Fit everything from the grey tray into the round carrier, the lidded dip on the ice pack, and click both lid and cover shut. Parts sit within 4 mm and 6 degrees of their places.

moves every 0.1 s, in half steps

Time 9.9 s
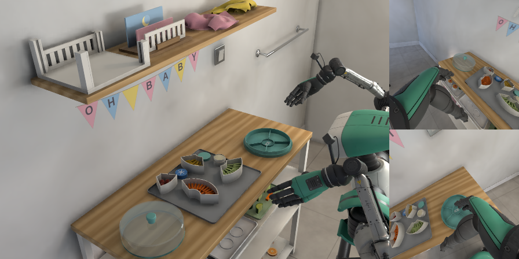C530 R603691630439561449468541586096t515488623i521606624m504606625r487607622l472604602e710700641 L566693490464568564586497551096t515512623i521394624m504394625r487393622l472396602e623714409

hold
Lm500502500
Li498500500m500519499r500511501l500502501
Li496500500m500544485r500542494l502524507
Li495500500m502555462r502563467l506554496
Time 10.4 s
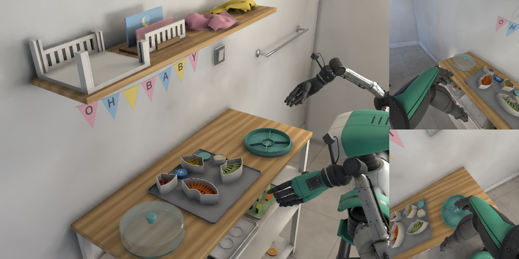C530 R603691630439561449468541586096t515488623i521606624m504606625r487607622l472604602e710700641 L566693490464568564586497551086t515512623i518395624m504428617r487423620l473411608e623714409

Lm502541456r503551448l507561468
Li498500500m502518469l505539455
Ll501511465
Lm500501494l500499484
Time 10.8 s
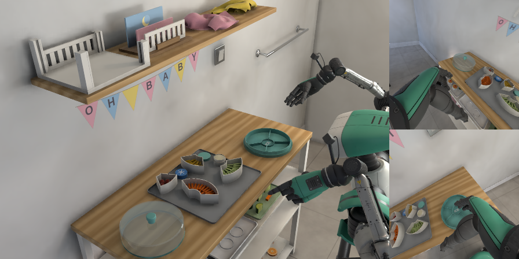C530 R603691630439561449468540586096t515488623i521606624m504606625r487607622l472604602e710700641 L566693490464568564586497551071t515512623i516395624m506457578r490461571l478462564e623714409

Li500501500m500500495r500499495l500499494
R507500496 L495500499498502501500t500494501i500506501
R516500492 L483502499494508501500t500489501i500511501
R533498485 L466504497488516503500t500488501i500514501
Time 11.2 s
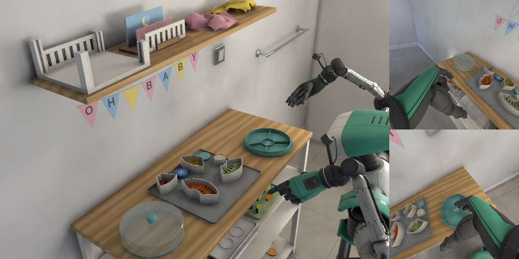C530 R605691629439561449468540586096t515488623i521606624m504606625r487607622l472604602e710702642 L564693490466570563588499548059t515504624i516404625m506457574r490460566l478461560e623715409

R550500475 L447508497483522506500t500488500i500507500
R555500472 L428514497473530509500t500494500i500505500
R552500474 L410520498464536510500i500503500l500500499
R540500481 L400528500455536511500t500498500
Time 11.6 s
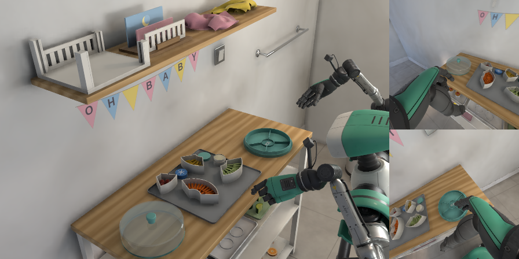C530 R616690623439560449468540586096t515488623i521606624m504606625r487607622l472604602e709712645 L548697489476581554596512526047t515496624i516411625m506457574r490460566l478461560e617715409

R527502486 L399534502452536510500
R515502493 L404536506451536511500
R508500498 L409536508449534512500
L416536511446532511500
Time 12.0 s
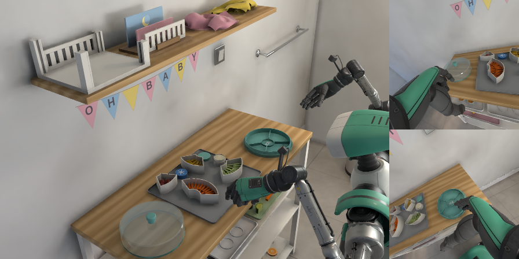C530 R618691622439561449468540586096t515488623i521606624m504606625r487607622l472604602e707716647 L529706489481594527597522494045t515495624i516412625m506457574r490460566l478461559e599717415

L418536512446530511500
L423536511445528510500e414536559
L429534510443528511500
L436530510443526511500
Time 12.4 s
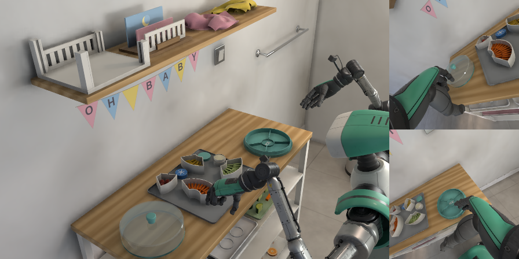C530 R618691622439561449468540586096t515488623i521606624m504606625r487607622l472604602e708716647 L513713489477597493592519466045t515495624i516412625m506457574r490460566l478461559e580725427

L441530510445524510500
L447526509450522506500
L455520506456518505500
L464516503464514505500
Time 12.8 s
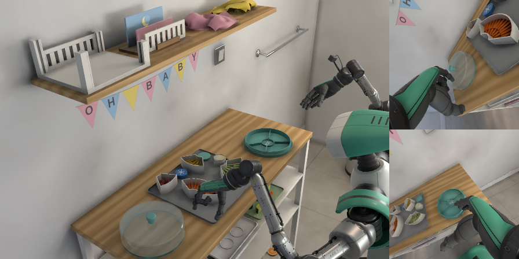C530 R618691622439561449468540586096t515488623i521606624m504606625r487607622l472604602e708716647 L502718490471589465585507448045t515495624i516412625m506457574r490460566l478461559e571727436

L471512501470512504500
L479508501479510503500
L487504501485506502500
L494502501492504502500
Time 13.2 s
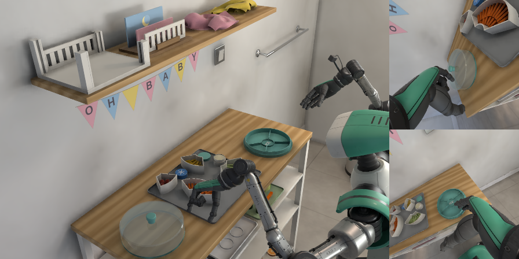C530 R618691622439561449468540586096t515488623i521606624m504606625r487607622l472604602e708716647 L498720490467583454582501443045t515495624i516412625m506457574r490460566l478461559e569727439

hold
hold
hold
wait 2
B502498499
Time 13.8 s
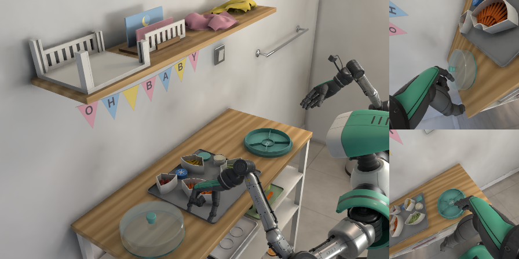C530 R618691622439561449468540586096t515488623i521606624m504606625r487607622l472604602e708716647 L498720490467582454581500442045t515495624i516412625m506457574r490460566l478461559e569727439

B506494496
B513488493
R499502505 B519482489
B525476486
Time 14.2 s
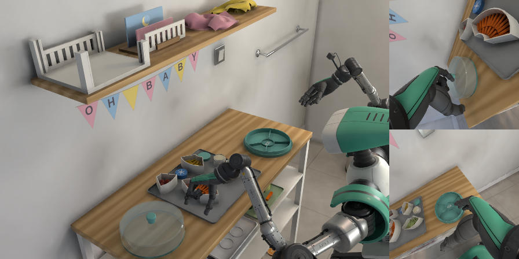C530 R618690629438561450470540586096t515488623i521606624m504606625r487607622l472604602e708716652 L496720498466582455580501441045t515495624i516412625m506457574r490460566l478461559e565727447

B530471483
B534468481
B536466479
B537464478
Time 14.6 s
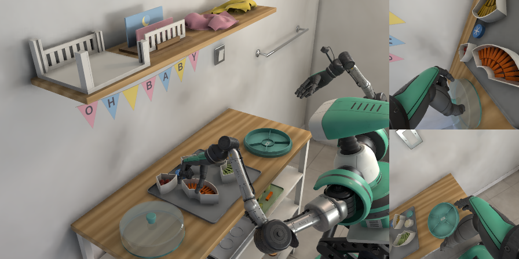C530 R618691650436561453474540588096t515488623i521606624m504606625r487607622l472604602e708716668 L488720526463582456577501436045t515495624i516412625m506457574r490460566l478461559e555727471

B538463478
B537464479
L500498500 B536466480
B532469481
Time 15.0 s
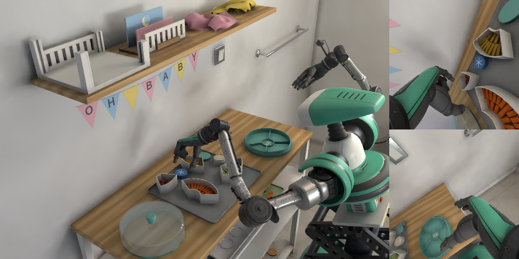C530 R619691677433561458480540589096t515488623i521606624m504606625r487607622l472604602e710716686 L481720562460582459573500431045t515495624i516412625m506457574r490460566l478461559e545727499

B528473483
B523478486
L502498496500500500500 B518483490
B511489494
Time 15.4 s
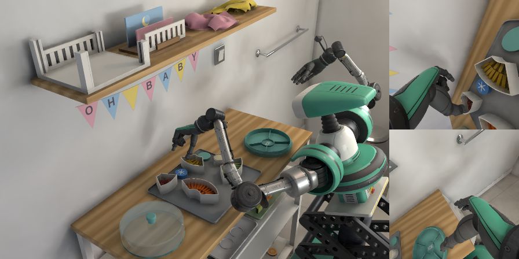C530 R620691691431561460484541590096t515488623i521606624m504606625r487607622l472604602e713716698 L478720582459582460570500428045t515495624i516412625m506457574r490460566l478461559e540727518

B505496497
hold
L502498493
hold
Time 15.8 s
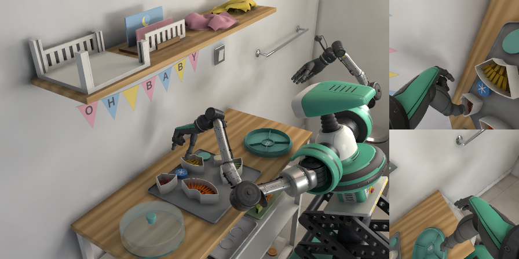C530 R620690691431561461484540590096t515488623i521606624m504606625r487607622l472604602e713716699 L478720582459582460570500428045t515495624i516412625m506457574r490460566l478461559e539727520

hold
hold
hold
hold
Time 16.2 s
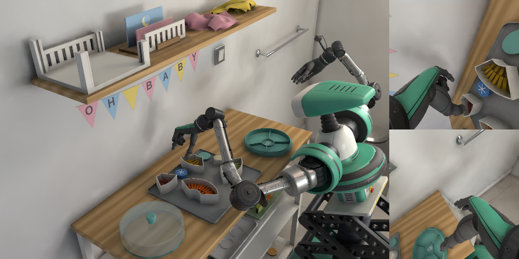C530 R620691691431561460484540590096t515488623i521606624m504606625r487607622l472604602e713716699 L478720582459582460570500428045t515495624i516412625m506457574r490460566l478461559e539727520

hold
hold
R502496499 L502496499
R503488497e503490497 L502486499e501494504
R503476497501500502500e507478496 L503474497501500502500e504486505
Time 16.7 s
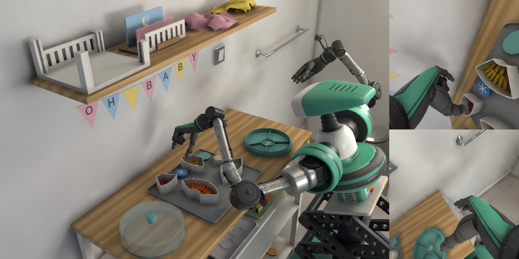C530 R621689691431561460484540590096t515488623i521606624m504606625r487607622l472604602e713715699 L478718582459582460570500428045t515495624i516412625m506457574r490460566l478461559e539727521

R504466499e510466494 L503462497e508472503
R505458496e512456492 L504458499e510462502
R503452497e519442486 L502450499e508456506
R502448499500500500500e526432478 L500448500e508458509
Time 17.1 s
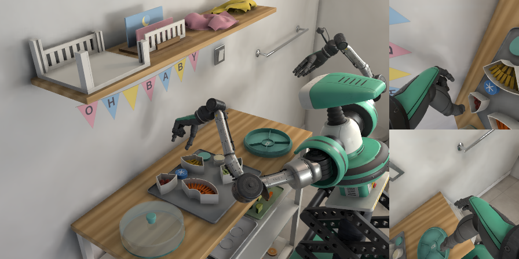C530 R621681690431561461484540590096t515488623i521606624m504606625r487607622l472604602e716705697 L479710582458582461570501428045t515495624i516412625m506457574r490460566l478461559e541720522

R502450499e523438480 L500452500e509458508
R500458500e518446487 L502458499501500502500e513458502
R500458500e518444487 L501458502e513456499
R500458500e518444487 L501458502e511454501
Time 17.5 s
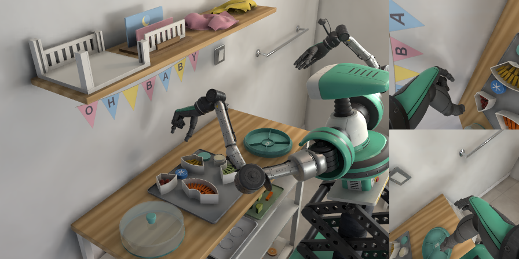C530 R622670690431560461483540590096t515488623i521606624m504606625r487607622l472604602e721692693 L479699582458582461570502428045t515495624i516412625m506457574r490460566l478461559e543710523

R500460500e517444485 L500458500e511456504
R500460500e516446488 L500460500e513456502
R500454500e520436483 L500454500e511452504
R500454500e520436483 L500456500e511454504
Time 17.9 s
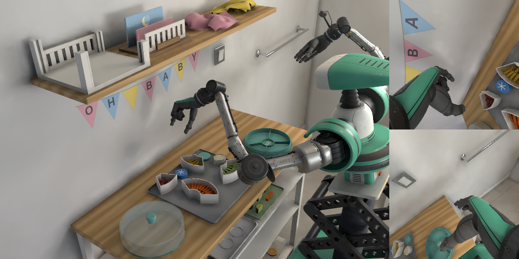C530 R622662690431560460483540590096t515488623i521606624m504606625r487607622l472604602e724679690 L479691582458582461570502428045t515495624i516412625m506457574r490460566l478461559e545701523

R500458500e517440485 L500460500e511456504
R498458501e515440487 L500460500e511454501
R498456501e515436484 L500456500e511452504
R500454500e515434484 L500454500e510452505
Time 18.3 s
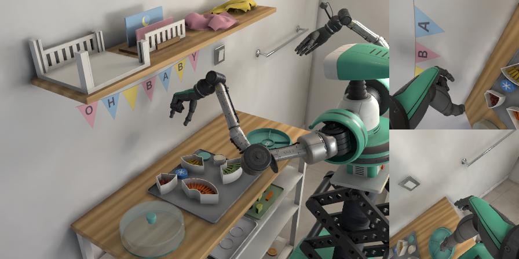C530 R621652690431560461483540590096t515488623i521606624m504606625r487607622l472604602e728666686 L479681582458582461570501428045t515495624i516412625m506457574r490460566l478461559e547691524

R500456500e514436485 L498454501500500500500e510454505
R500460500e512442487 L498460501e510456505
R498460501e511444488 L498462501e510458505
R498460501e509442489 L500462500e508458503
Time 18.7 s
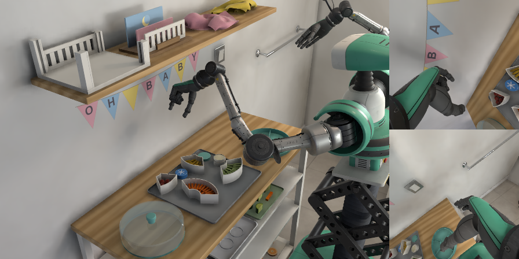C530 R621644691431560461483540590096t515488623i521606624m504606625r487607622l472604602e730653683 L479672582458582461570501428045t515495624i516412625m506457574r490460566l478461559e549682525

R498458501e509440489 L500460500e510458505
R500456500e508438488 L500456500500500500500e508454506
R500454500e506438489 L500456500e507454508
R498456501e505440490 L498458501e507458508
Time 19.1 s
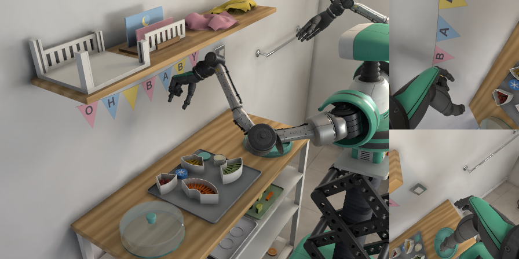C530 R621634691431560460483540590096t515488623i521606624m504606625r487607622l472604602e732641681 L479664582459582461570501428045t515495624i516412625m506457574r490460566l478461559e551673526

R497460503e506444492 L498460501e508460509
R498466501499500498500e506448495 L498466501e508462506
R498474501e504458499 L498474501499500498500e508468503
R498482501e502472499 L500484500
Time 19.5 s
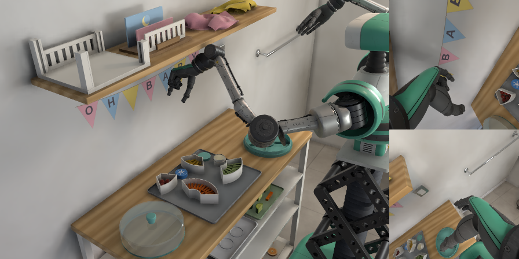C530 R621630691431561460484541590096t515488623i521606624m504606625r487607622l472604602e733630680 L479658582459582461570501428045t515495624i516412625m506457574r490460566l478461559e553665527

R500500500e500502500 L500500500500500500500
hold
hold
L502496499
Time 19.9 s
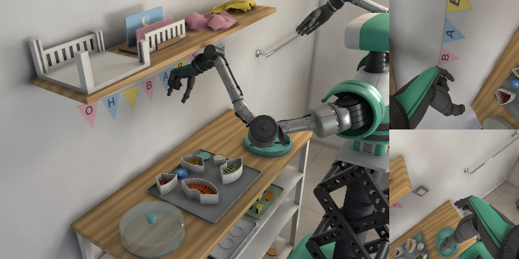C530 R621629691431561460484541590096t515488623i521606624m504606625r487607622l472604602e733630680 L478658582459582460570500428045t515495624i516412625m506457574r490460566l478461559e553665527

hold
hold
E512514
E536541
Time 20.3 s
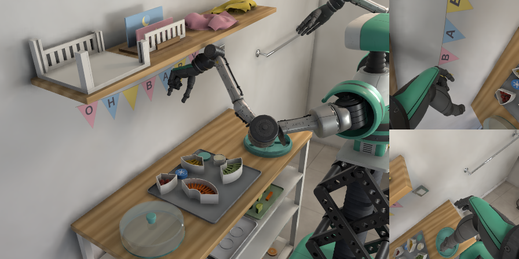C530 R621629691431561460484541590096t515488623i521606624m504606625r487607622l472604602e733630680 L479658582459582460570500428045t515495624i516412625m506457574r490460566l478461559e553665527

E566576
E592605
E606621
E604619
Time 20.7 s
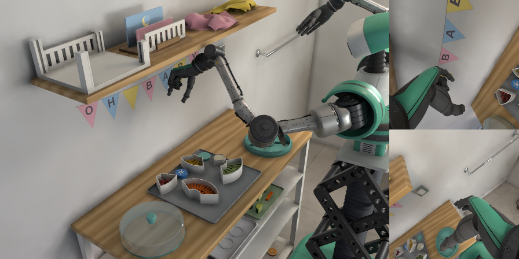C530 R621629691431561460484541590096t515488623i521606624m504606625r487607622l472604602e733630680 L479658582459582460570500428045t515495624i516412625m506457574r490460566l478461559e553665527

E587599
E556565
hold
hold
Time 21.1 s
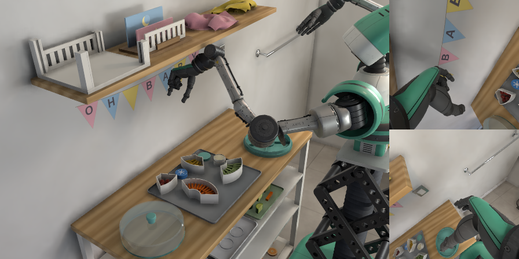C530 R621629691431561460484541590096t515488623i521606624m504606625r487607622l472604602e733630680 L479658582459582460570500428045t515495624i516412625m506457574r490460566l478461559e553665527

hold
hold
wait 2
L500508500t500498500i500502500
L500520500t500494500i500507500r500500499
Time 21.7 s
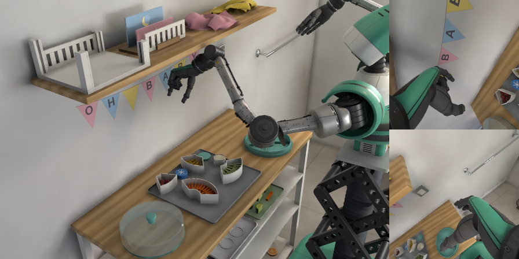C530 R621629691431561460484541590096t515488623i521606624m504606625r487607622l472604602e733630680 L479659582459582460570500428044t515494624i516413625m506457574r490460566l478461559e553665527

L500540500t500498500i500502500r499500500
L500556498r499500500
L500578498r500500501
L500592498r501500500
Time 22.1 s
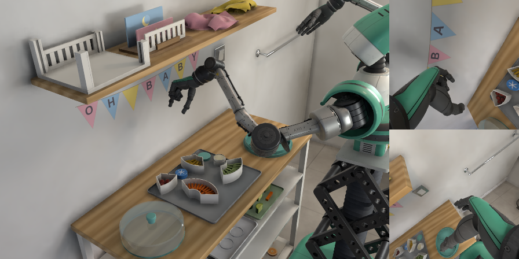C530 R621629691431561460484541590096t515488623i521606624m504606625r487607622l472604602e733630680 L478672582459582460570500428041t515492624i516415625m506457574r490460566l478461559e554671523

L500602500
L500604500
L500606500500498500500
L500606498
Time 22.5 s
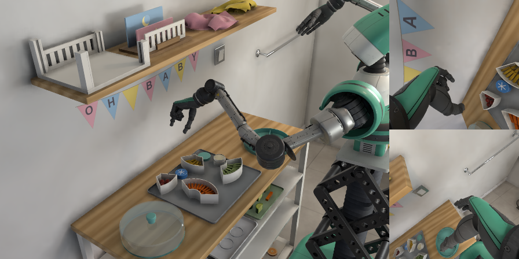C530 R621629691431561460484541590096t515488623i521606624m504606625r487607622l472604602e733630680 L479694582459582460570500429041t515492624i516415625m506457574r491460566l478461559e558679518

L500606498
L500604498
L500598500e515522489
L500592500
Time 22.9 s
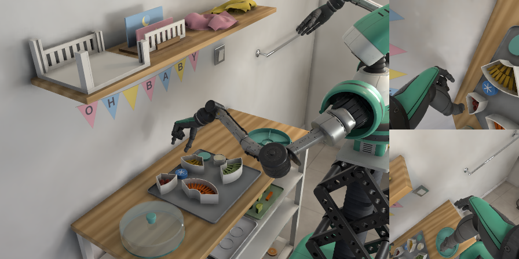C530 R621629691431561460484541590096t515488623i521606624m504606625r487607622l472604602e733630680 L479713582459582460570500429041t515492624i516415625m506457574r491460566l478461559e562686515

L500580498
L502570500
L500554500
L500544500
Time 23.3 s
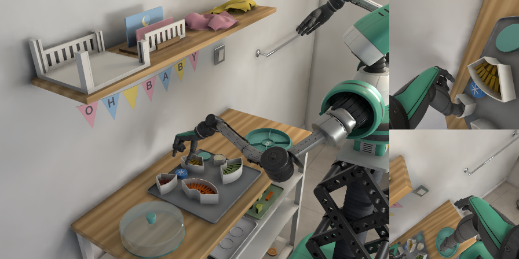C530 R621629691431561460484541590096t515488623i521606624m504606625r487607622l472604602e733630680 L479729581459582460570500428041t515492624i516415625m506457574r491460566l478461559e564690515

L500530500500498500500
L502518500
L500508500
hold
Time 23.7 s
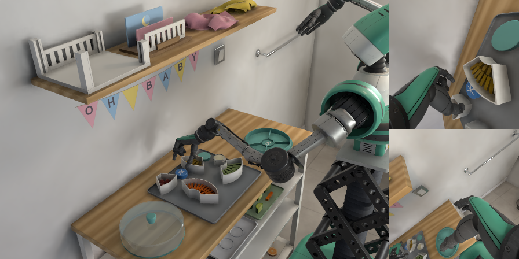C530 R621629691431561460484541590096t515488623i521606624m504606625r487607622l472604602e733630680 L479733581459582459571500429041t515492624i516415625m506457574r491460566l478461559e565691515

hold
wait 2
L502504500
L504512500500500498500
L504530500
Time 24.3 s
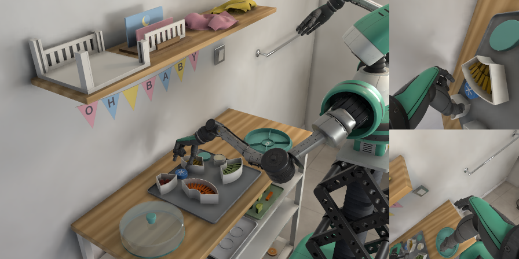C530 R621629691431561460484541590096t515488623i521606624m504606625r487607622l472604602e733630680 L479735581460582459571500429041t515492624i516415625m506457574r491460566l478461559e565692515

L502542500
L500546500
L500540500
L500530500
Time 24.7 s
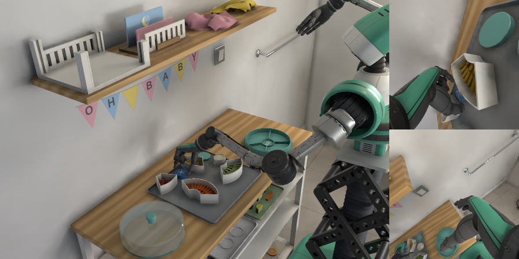C530 R621629691431561460484541590096t515488623i521606624m504606625r487607622l472604602e733630680 L479744581460582459570499429041t515492624i516415625m506457574r491460566l478461559e566694517

L500518500
L500508500
hold
hold
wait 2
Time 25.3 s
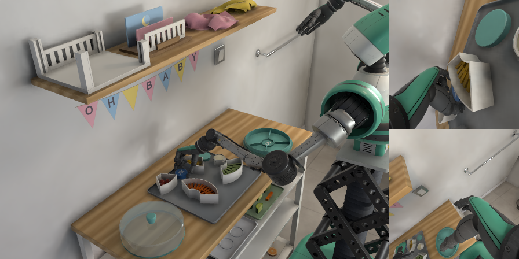C530 R621629691431561460484541590096t515488623i521606624m504606625r487607622l472604602e733630680 L479745581460582459570499429041t515492624i516415625m506457574r491460566l478461559e567695517

L500502500498502500500t500494500i500506500
L502504500t500489500i500512500
Lt500488500i500512500
Lt500490500i500512500
